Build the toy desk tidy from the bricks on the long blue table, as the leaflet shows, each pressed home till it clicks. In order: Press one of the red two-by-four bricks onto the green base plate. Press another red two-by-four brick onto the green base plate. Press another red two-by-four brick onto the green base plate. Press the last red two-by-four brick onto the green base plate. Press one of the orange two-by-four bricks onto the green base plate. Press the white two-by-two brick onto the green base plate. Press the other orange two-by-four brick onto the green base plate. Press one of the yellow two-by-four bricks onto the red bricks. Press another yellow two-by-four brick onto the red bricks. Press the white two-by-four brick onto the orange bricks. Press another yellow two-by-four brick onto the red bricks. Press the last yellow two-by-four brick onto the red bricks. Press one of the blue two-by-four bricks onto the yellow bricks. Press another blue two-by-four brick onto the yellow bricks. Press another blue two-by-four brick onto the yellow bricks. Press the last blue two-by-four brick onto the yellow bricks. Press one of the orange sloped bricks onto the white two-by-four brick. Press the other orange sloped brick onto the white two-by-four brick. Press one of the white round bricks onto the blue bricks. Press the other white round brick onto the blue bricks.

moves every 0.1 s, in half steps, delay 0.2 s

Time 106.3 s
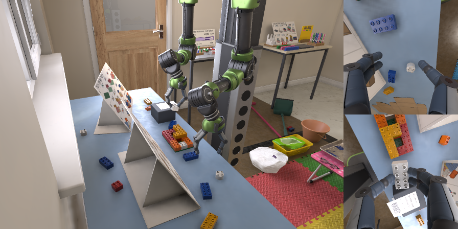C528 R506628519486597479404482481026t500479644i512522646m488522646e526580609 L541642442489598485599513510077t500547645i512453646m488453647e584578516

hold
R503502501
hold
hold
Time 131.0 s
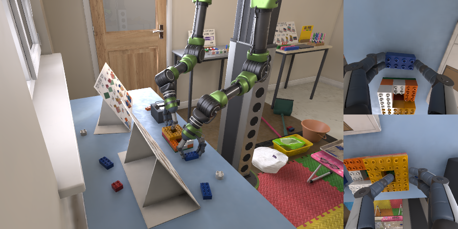C528 R501646501501600499457501590033t500476645i512526646m488525646e535579592 L524657455501600500408500462058t500536645i512461646m488461647e603580518

R495512472
R499518492495500498500
R502520499
R503524503t500499501i500501501
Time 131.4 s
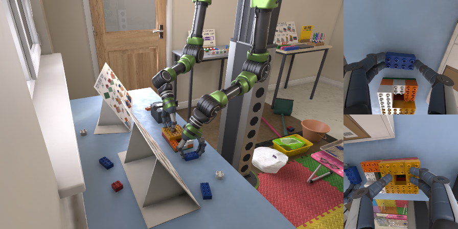C528 R500647494505599489458512590036t500473645i512526646m488526646e533578589 L524657455501600500408500462058t500536645i512461646m488461647e603580518

R503528503i500502501m500501501
R503528503m500501502
Ri500503502m500502503
Ri500504502
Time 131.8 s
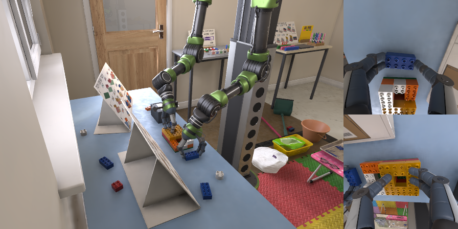C528 R500648494505599489457512590037t500472646i512525646m488526644e533578589 L525657456500600499408500462058t500536645i512461646m488461647e603580518

Rm500502504
hold
Ri500505502m500503504
Rm500503504
Ri500506502
Rm500503505 L497500499
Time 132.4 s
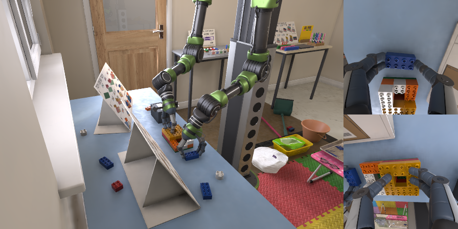C528 R500648494505599490458511590037t500472646i512525646m488526645e533578588 L525657456500600499408500462058t500536645i512461646m488461647e603580518

Ri500506502
Ri500506502
Ri500506502
Rm500504504
Ri500507501
hold
R503510503 L497494499
R503480503i500507501 L497482499
R503448508496498501500t500493500i500515500m500513503 L498460507500508500500
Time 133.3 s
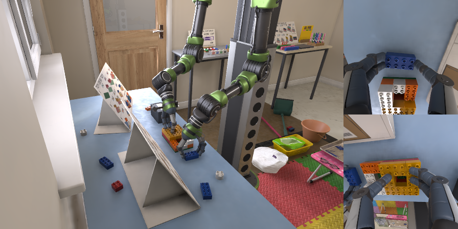C528 R500647494505599490458511590038t500472646i512526647m488527646e532578588 L524657456500600499408500462058t500536645i512461646m488461647e602580518

R502418512497496503500t500484500i500524499m500523501 L501434521500522500500
R501394527498492507500t500481500i500517499m500520498 L504414549500538500500
R500384551499490511500i500508499m500511497 L508408584500550500500
R494384576500488513500m500502497 L514418614500558500500
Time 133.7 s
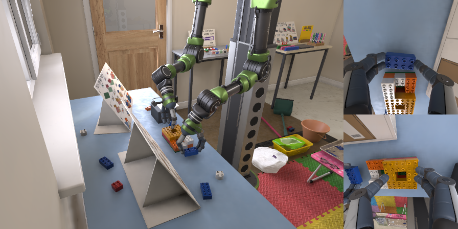C528 R500639494504599489456512589064t500462646i512544647m488542650e534579590 L524650457500600499405500468058t500536645i512461646m488461647e604580519

R489394599502488512500 L518434633500562500500
R485412617502488512500i500499500 L526452643502564499500
R486432632505488513500 L535470646502564499500
R485454641505488513500 L546482647502564499500
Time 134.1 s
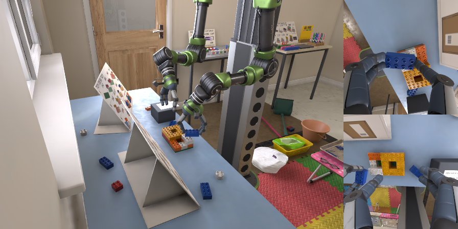C528 R499620507498599489449509586078t500452646i512547647m488547647e538580598 L526637475500600498400500500058t500536645i512461646m488461647e613577524

R485474647505488513500 L558492645502562499500
R483488649505488513500 L569498641502562499500
R483496649505488513500 L578502636502562499500
R483500649506488513500 L587502631502562499500
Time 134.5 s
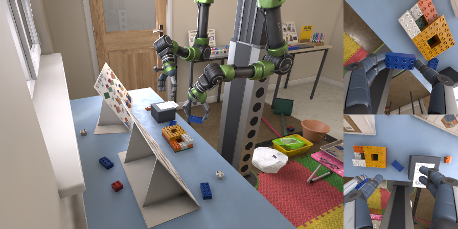C528 R496612530491599489443504582078t500452646i512547647m488547647e546581610 L533633500500600498407501536058t500536645i512461646m488461647e629572523

R483500649506488513500 L595502624502564499500
R486502634506488511500 L600502612502560499500
R489502605505492509500 L597502598502556499500
R491502579504494507500 L592502585502550499500
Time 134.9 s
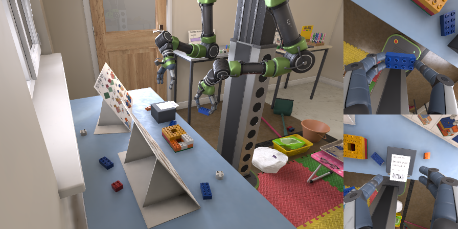C528 R493611555485598490437498578078t500452646i512547647m488547647e559579618 L548633521500600498426502567058t500536645i512461646m488461647e644565508

R494502551504496505500 L583502571502544499500
R495502527 L576502561502538499500
L554502541502528499500
L529500524
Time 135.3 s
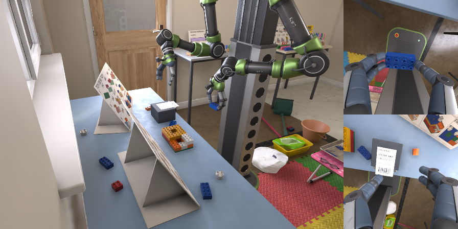C528 R492611568481598491435494575078t500452646i512547647m488547647e568577618 L563633535500600498448502586058t500536645i512461646m488461647e644559479

hold
L504500505
hold
hold
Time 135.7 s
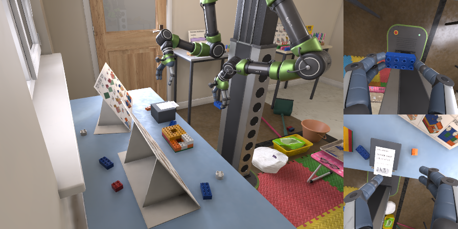C528 R491612568481598492434494575078t500452646i512547647m488547647e568577617 L568633539499600498457501590058t500536645i512461646m488461647e636558465

B502500500
B508502500
B519505500
B532508500
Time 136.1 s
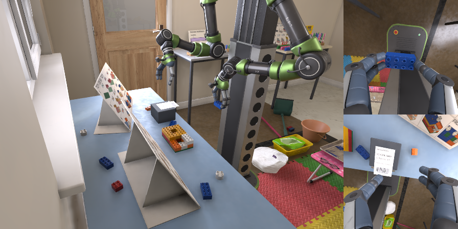C528 R491612568481598492435494575078t500452646i512547647m488547647e568577617 L568633539499600499457501590058t500536645i512461646m488461647e636558465

B543511500
B552513500
B558515500
B563515500
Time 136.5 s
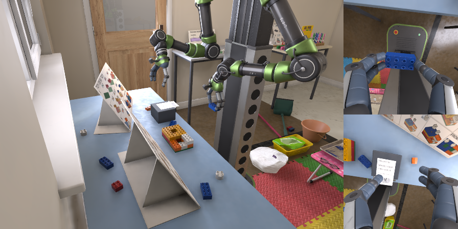C528 R480612560481598491435494575078t500452646i512547647m488547647e558577610 L557633530499600498457501590058t500536645i512461646m488461647e627558458

B564516500
B563516500
B560516500
B556514500
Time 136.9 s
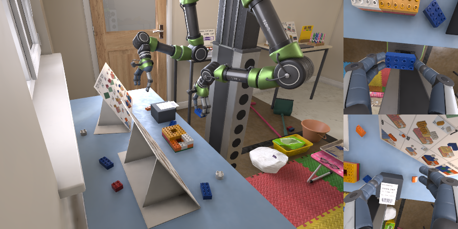C528 R459612542481598492435494575078t500452646i512547647m488547647e539577594 L536634513500600499457501590058t500536645i512461646m488461647e607558441

B549512500
B539509500
B528507500
B516504500
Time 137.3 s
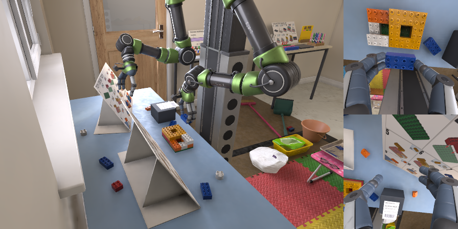C528 R441612527481598492435494575078t500452646i512547647m488547647e520577578 L518634498500600499457501590058t500536645i512461646m488461647e588558426

hold
hold
hold
hold
